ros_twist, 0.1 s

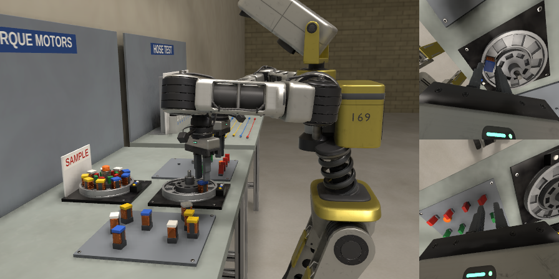R 348 -227 85, 1 6 -100, 14 99 6, 21. L 360 8 74, 0 0 -100, 78 -63 0, 27. Base. Camera 116 1102 422, 19 -96 -21, -98 -19 -2

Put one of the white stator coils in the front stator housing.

right_twist: {linear: {x: -0.003, y: -0.069, z: -0.042}, angular: {x: 0.62, y: -0.09, z: 0.15}}
right_gripper: {position: 0.021}
left_twist: {linear: {x: 0.000, y: 0.000, z: 0.000}, angular: {x: 0.00, y: 0.00, z: 0.00}}
left_gripper: {position: 0.027}
cmd_vel: {linear: {x: 0.000, y: 0.000}, angular: {z: 0.00}}
